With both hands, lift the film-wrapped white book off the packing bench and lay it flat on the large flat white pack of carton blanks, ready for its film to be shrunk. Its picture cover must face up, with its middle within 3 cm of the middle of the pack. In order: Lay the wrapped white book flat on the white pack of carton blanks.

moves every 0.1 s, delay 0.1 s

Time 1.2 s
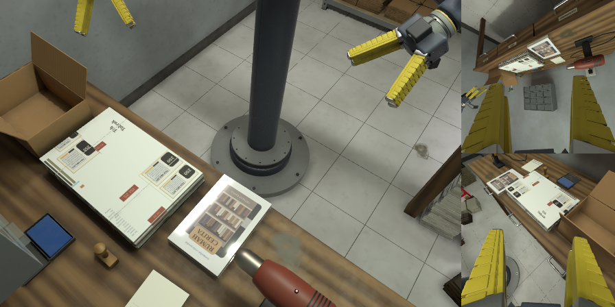C555 R419653459514567427401512491110e391629585 L578635390427561470539502408110e678645455

hold
R503501498500502499500 L497503497499501499500
R507503495501506497500 L492509493498504497493
R512505491502509494500 L487514488497506496500
R517506487503512492487 L483518486496508495478
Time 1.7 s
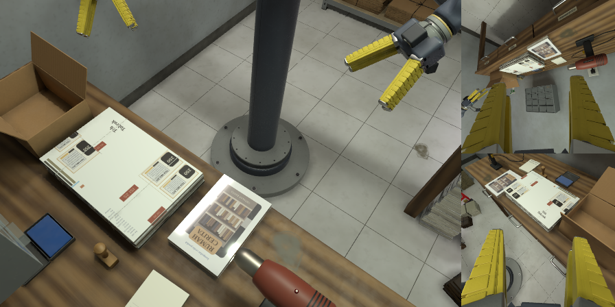C555 R422655457512567427401517499110e391633581 L575639387427563472534498406103e677643451

R520507485503515491500 L482520484495509494500
R522507482503516491477 L481520483495510493463
R522507481502515491500 L481519483495511493500
R523508479502515491471 L481519482494511494466
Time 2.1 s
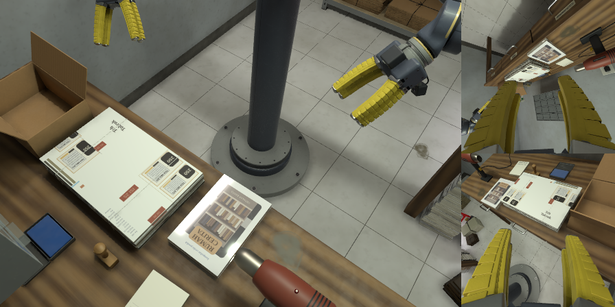C555 R430657450506569427406528519086e393640571 L568646381430568477521490403065e676638442

R524508478503515491500e515526457 L482519483493510494500
R525509477503515491469 L483519483493510493465
R525509475503516491500 L484518484493510493500
R526510474502516491471 L486517485493510493471
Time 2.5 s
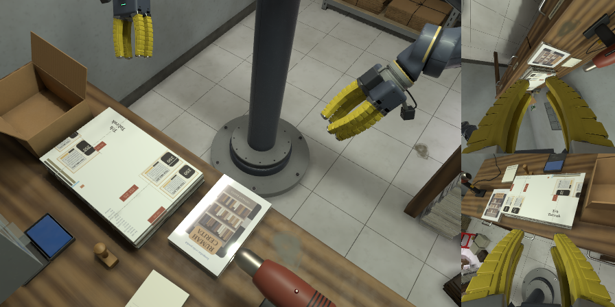C555 R440661440499571430418539541047e399651553 L560655374434573482504479402022e673629429

R527511472502516491500 L487517485493510493500
R527511471503515491469e529521454 L486517485493510493500
R528512470503515491500 L487518486493510493500
R528513470502516491486 L488518487494510492500
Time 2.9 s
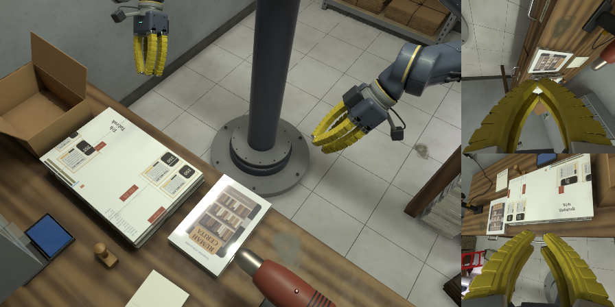C555 R453667426493575434439549562006e413662527 L553664367440578484484469406000e663628418

R528514470502516491500 L489518487494509492500
R528515470502515491500e539515462 L489519487493509492500
R528515470502515492500e542515465 L490520488493510492500
R528517470503516492500 L490520488493509492500
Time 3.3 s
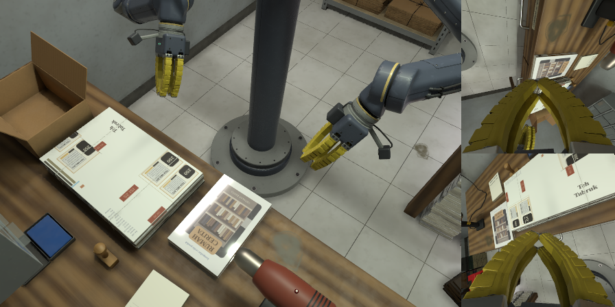C555 R464672414488578438459553574000e425667515 L549671362447583485468463412000e656631413

R527518470503516491500 L491520487494509491500
R527518472502515491500 L492520488494509491500
R526519473502515492500 L492520489494509491500
R526520474502516492500 L492521490494509491500
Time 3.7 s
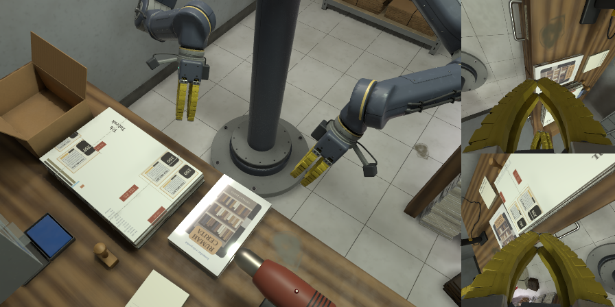C555 R476680401485582445485553583000e443671501 L545680356455588484451461422000e648634408

R525521475503516492500 L492521489494508491500
R523521477503516492500 L493521490494508491500
R522521479502515492500 L494521491494509492500
R521522480502515492500 L494520491495508492500
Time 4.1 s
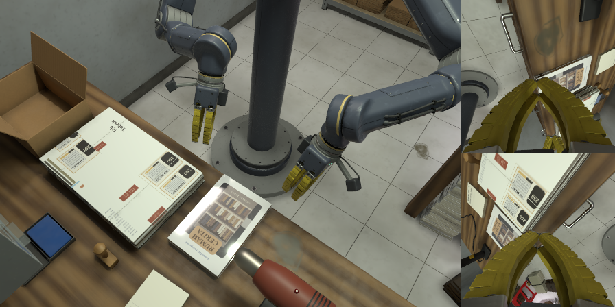C555 R488690389483587454516548586000e463671489 L542691351466592481435462434000e638637403

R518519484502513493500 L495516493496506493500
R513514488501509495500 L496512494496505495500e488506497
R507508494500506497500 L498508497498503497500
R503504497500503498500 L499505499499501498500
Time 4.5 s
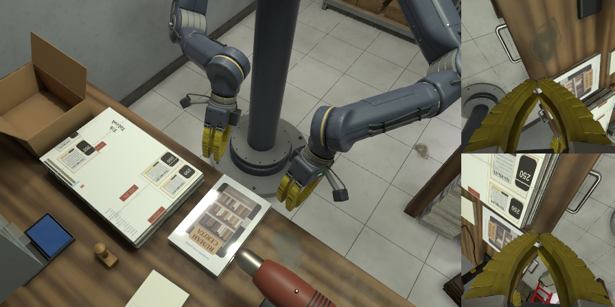C555 R493696384483590459531544584000e471670485 L540696349472594479427465441000e633639401

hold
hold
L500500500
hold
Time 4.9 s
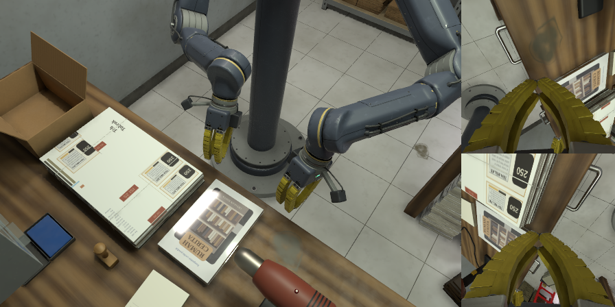C555 R494697383484590459533544583000e473669484 L540697349473594478426465442000e632640401

R499500499499500500540
R498500498496502502540 L498502498
R497500497492504504540 L496503497
R496501496489505506540 L494504496
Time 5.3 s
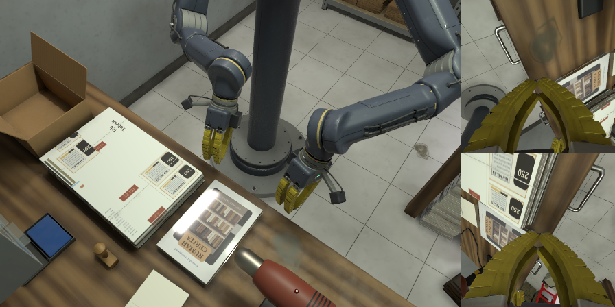C555 R493697383481588456534548581000e472670485 L539698348473594478427465442000e632640401

R495501495487506507540 L493504496
R494501495486506508540 L493504495
R495501495486506507540 L494504495
R495501495485506507540 L494505495
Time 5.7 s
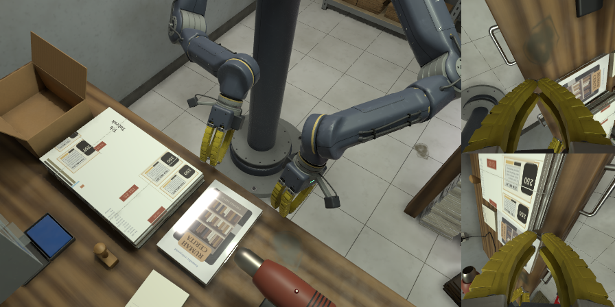C555 R491697380466573441534568565019e470673489 L536700346473594478426465442000e627641400

R495500495486506507530 L494505496
R496500496488505506500 L494504497
R497500497491504505500 L496503497
R498500499495502503500
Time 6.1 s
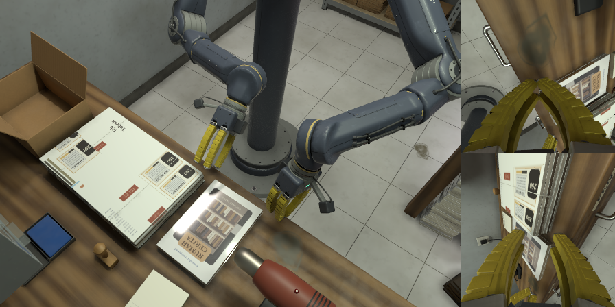C555 R489698379456559433532581550050e470675491 L534702345473594479426465442000e625642400

L499500499
R500500500499500500500
hold
hold
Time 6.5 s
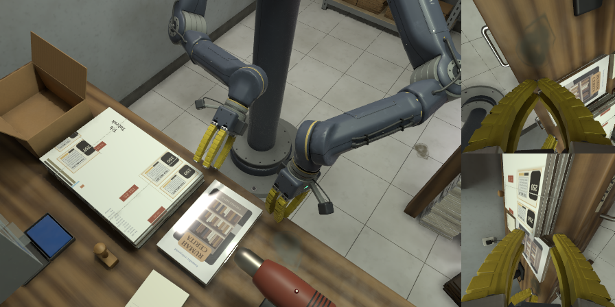C555 R489697378454556431531583547050e470675491 L534702344473594478427465442000e624643399

hold
R499502498496501503500 L498504500
R496503495491502506500 L496508499
R493506491488503508500 L495515496
R492508487487503509500 L494519494
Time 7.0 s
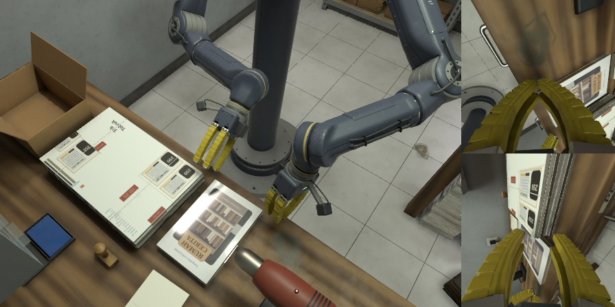C555 R488698377451550429528587541050e470675492 L533703344473594478426465442000e623644400

R496507488491502507500 L493516497
R500504492496500503500 L492509501
R504501494498500501500 L494503504
R507500496 L495501506
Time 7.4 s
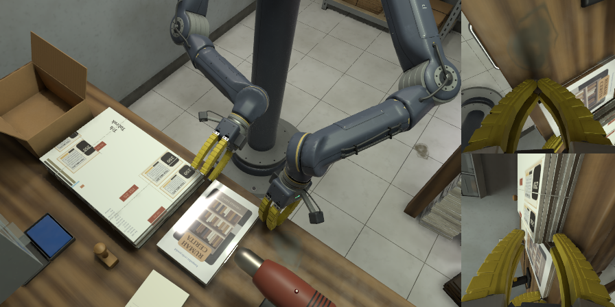C555 R486701372444535425520594528050e473674489 L529710343473594478426465442000e619647400

R510500504e503501500 L500500510
R514500511 L505500516
R520500518 L511500523e519502509
R524500523499501498500 L515500527501503501500e524501511
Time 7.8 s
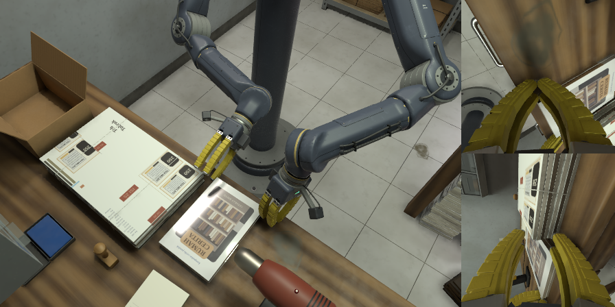C555 R489701376443534425519594528050e474676492 L532710347474594477427465441000e624647402

R526500527499502498500 L516500529
R526500526499502499500 L516501529501503500500
R521500520 L512500524
R516500513499501498500 L508500519
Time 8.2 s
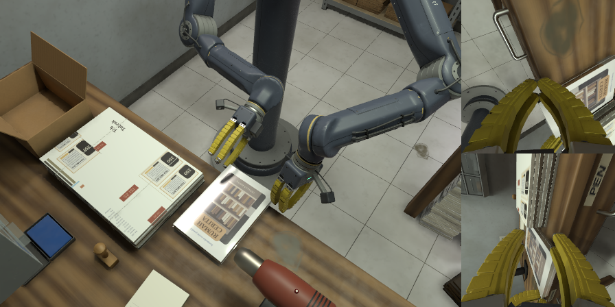C555 R499701387442534426519594528050e480682499 L540710357473594478425465443000e635645406

R511500507 L503501512
R508500503 L500501508
hold
hold
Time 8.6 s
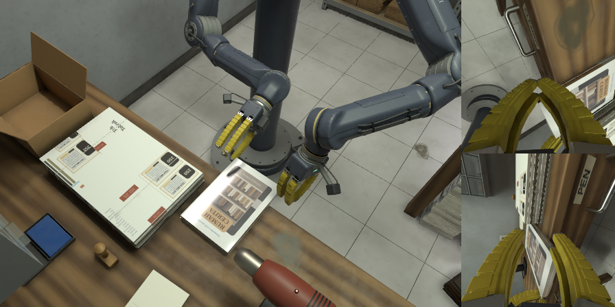C555 R501701390441534427520594528050e482684501 L543710360473594478425465443000e637645407

hold
R500500501498499499500 L501500502498502504500
R497500504497497500500 L505500501496503509540
R497501503496496501500e482500504 L506500500493503512540
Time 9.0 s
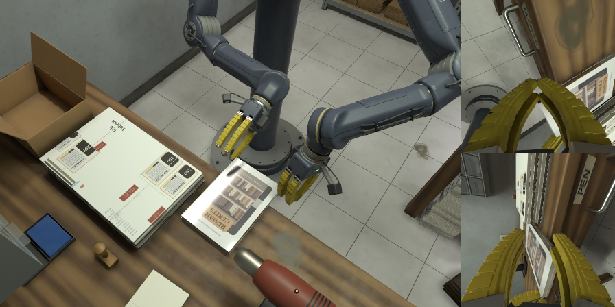C555 R501701391442533425520594527050e481684501 L543710361469592477426461445000e638645408

R497504501495495501500 L504500499491503514540
R498507499495495502500 L501501500491503515540
R499509500495495502500 L500502500491502516540
R500510499495494502500 L500503500491502516540
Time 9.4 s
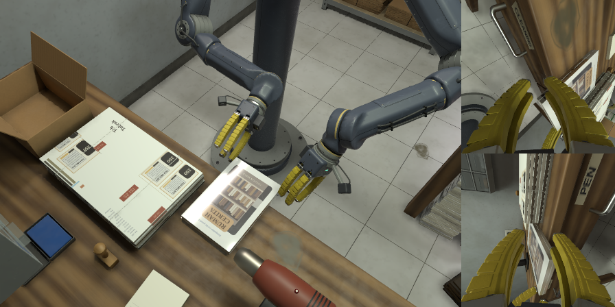C555 R500704391448525418515597521050e473684503 L544710360447578467436438455037e650648419

R499512499495494502500 L500503500490503516529
R499512499496494502500 L499504500490503516500
R500511498496494503500 L499504499490502516500
R501509497495494503500 L498504499490502516500
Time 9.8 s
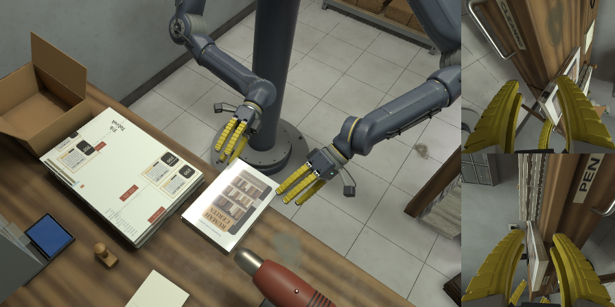C555 R500708391454519413510598516050e469683504 L544712360431561460449421466066e655651426

R502508496496494502500 L496504500490502516500
R505505494496494502500 L493503502491502515500
R509502492496494502500 L489500504491502515500
R512500490495494502500 L485498506490503516500
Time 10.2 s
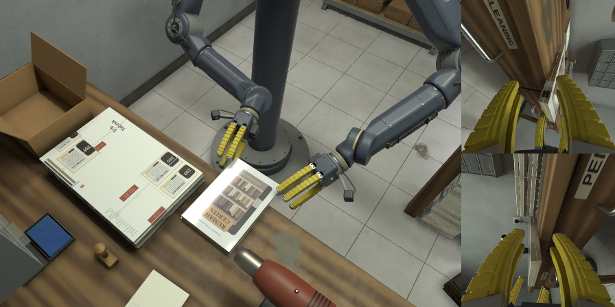C555 R502711388462510408505599509050e467682502 L541713361417535456471406481066e655655429

R512499490495495502500 L483498509490503516500
R512499490496495502500e504493488 L482497509490502515500
R512499490496494502494 L482497509491502515477
R510500491497495502500 L483495506493502512500
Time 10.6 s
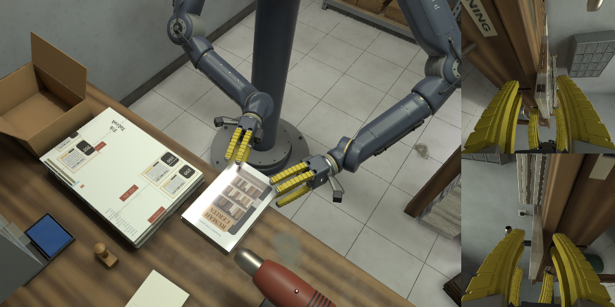C555 R507710384468503405502600503050e468680498 L534712364411511455490401494066e650659430

R508500493498497501500 L486495504495502507500
R505500496 L492496502498501503500
R502500499 L497499501500500501500
L500500500
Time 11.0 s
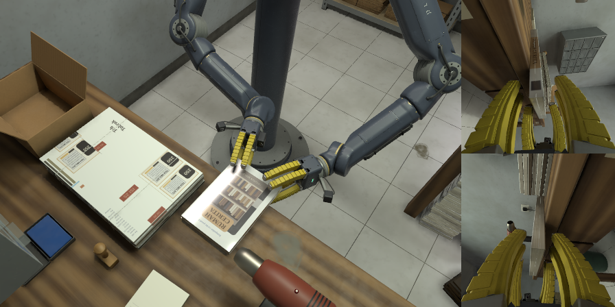C555 R510710381472500404500600500045e470678495 L529710366410500457500400500049e644665430

hold
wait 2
R500500500500500500460 L500500500500500500460
R500500500500500500460 L500500500500500500460
R500500500500500500460 L500500500500500500460
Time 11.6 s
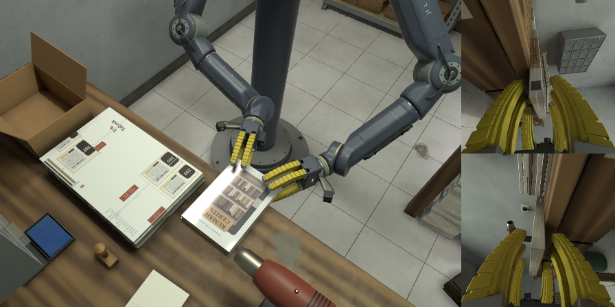C555 R510711381472500404500600500043e470678495 L529711366410500457500400500044e644665430

R500500500500500500460
R500500500500500500467 L500500500500500500463
hold
hold
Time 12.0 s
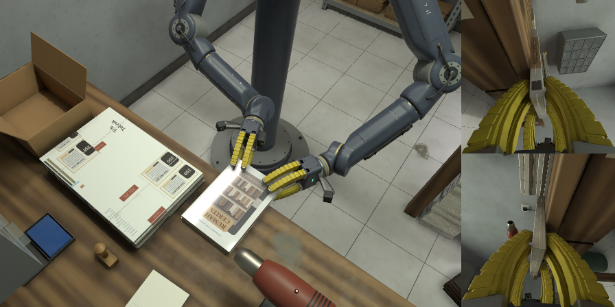C555 R510710381472500404500600500019e470678495 L530711366410500457500400500019e644664430

hold
R500498499 L499496500
R500491499 L499489500
R500482500 L499480500
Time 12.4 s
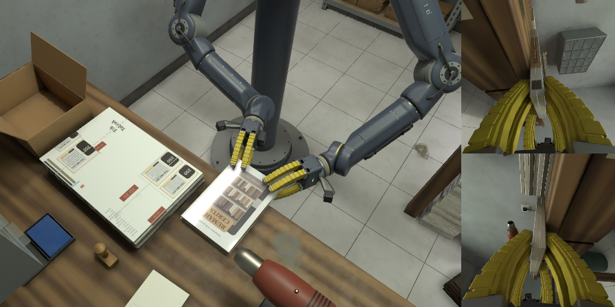C555 R510709381472500404501600500018e469678496 L529709366410501457500400499018e645664430

R501474500 L500472500
R501470499e488494496 L500469500
R500470499e488493495 L500468500
R500474499e490494496 L499472500
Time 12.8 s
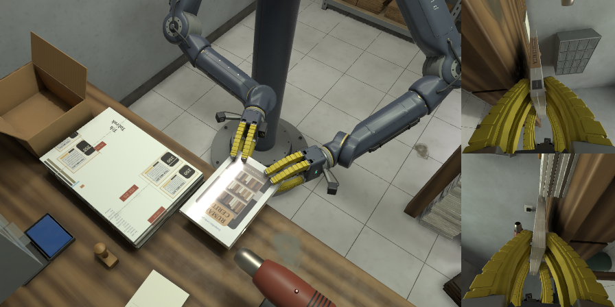C555 R510698381472501404502600500018e466677495 L530698366410501456499400499018e649661430

R500480500 L499478501
R500487500 L500485500
hold
hold
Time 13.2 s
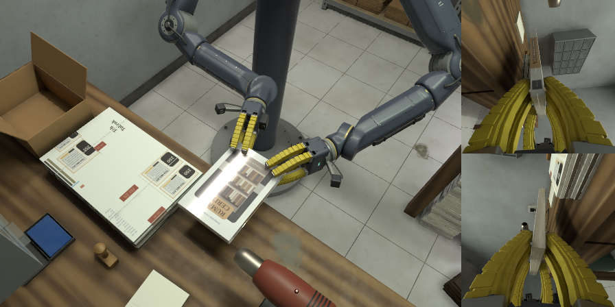C555 R510690381472500404502600500018e463675494 L530691366410501457499400499018e652658430

hold
R492495504 L492493505
R483490508 L482488509
R471488513 L471486514
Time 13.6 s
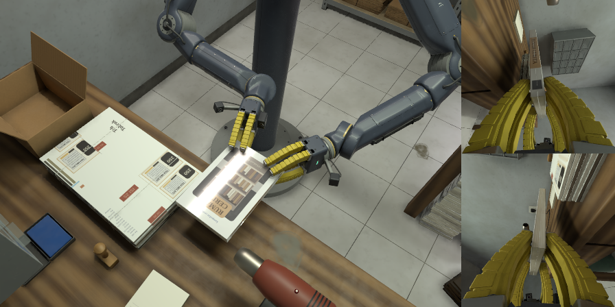C555 R506688383472500404502600500018e458675496 L526688367410501457499400499018e651661432

R464488517e462495516 L464486518499500501500
R457490521e457493519 L457488521
R454494522e456492523 L454492523
R453497522e458491526 L453494523
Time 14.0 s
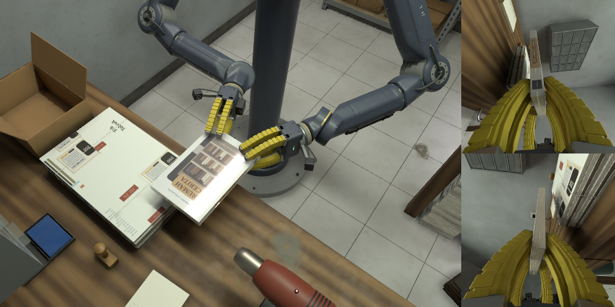C555 R489684392472500404502600500018e441673505 L508684376410501457499400500018e636678444

R452498523e459490527 L453496524
R452501523e461488529 L453498524
R452503523e463487529 L453501524
R452505523e466486530 L453503524
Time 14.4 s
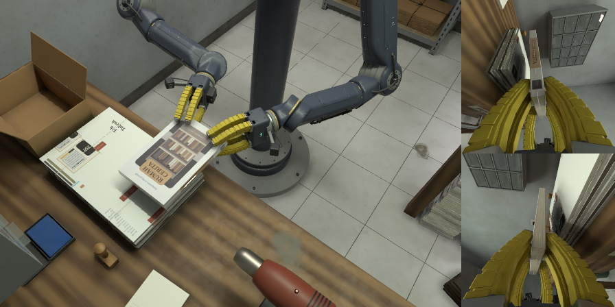C555 R468684402472500404502600499018e424668518 L488684387410500457499400500018e613693458

R453507523e469486530 L454505523
R456510521e474487528 L457507521e454512525
R461512519501501502500e479489525 L462509519e460509522
R470512515e486492518 L471510515e473504514
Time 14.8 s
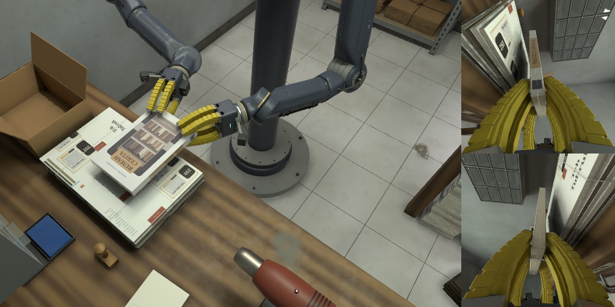C555 R451687411472500404502600499018e414663528 L471687395410500457500400500018e597698466

R480512510 L481509510e484502507
R490508505 L491505505
hold
hold
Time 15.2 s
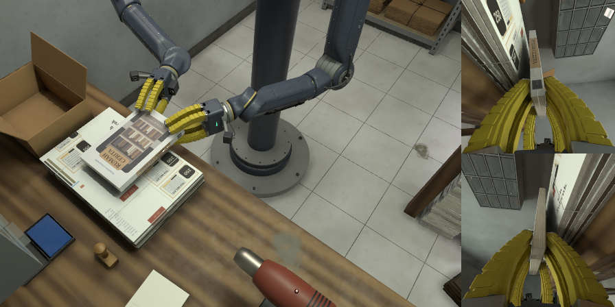C555 R444690414472500404502600499018e410661534 L463691399410500457500400500018e589699471

L501499500
R500502500
R500506500 L500503500
R500510500 L500508500
R500513500 L501510500
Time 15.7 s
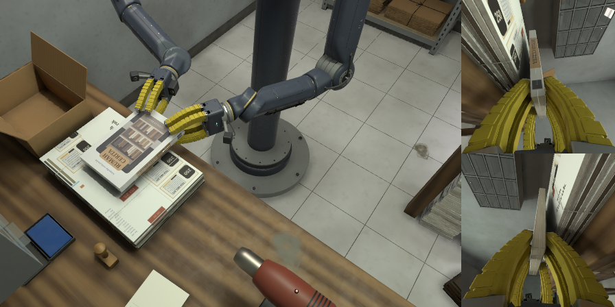C555 R444691414472500404502600500018e410661534 L463691399410500457500400500018e589699470

R500512500 L501510500
R499510501 L500507500
R499507501501500502531 L500505500500500500531
R500505500 L500502500
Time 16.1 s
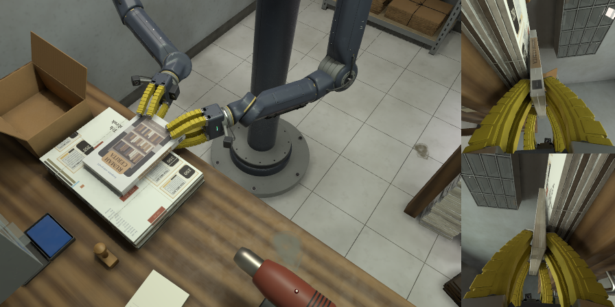C555 R444696414472500404501600500018e412663534 L463696399410500457500400501018e591698468

R500503500
hold
hold
hold
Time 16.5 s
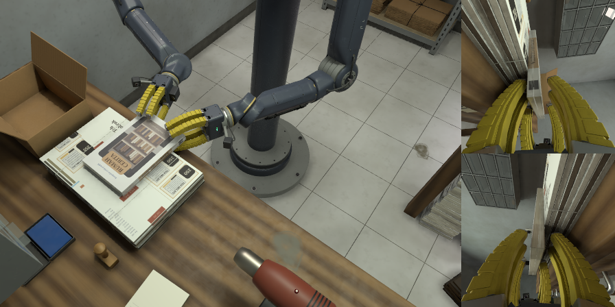C555 R444697414472500404500600500047e412663534 L464696399410500457500400500046e591698468

R501499501 L501502502
R507499509 L507501509
R513500517e502505509 L514500517
R517500521e503506511 L517500522
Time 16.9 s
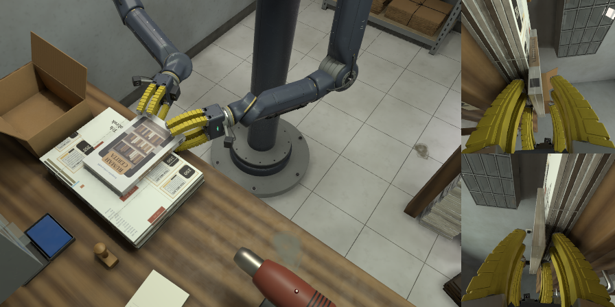C555 R446696417472501404500600501047e412665537 L466696401410500457500400500046e594699472

R516497520e503506511 L516498521
R511490514e500502508 L511490514e505502521
R504482505499500500500e496496503 L504482505e495502517
R498479498e494493499 L499479498e489502509
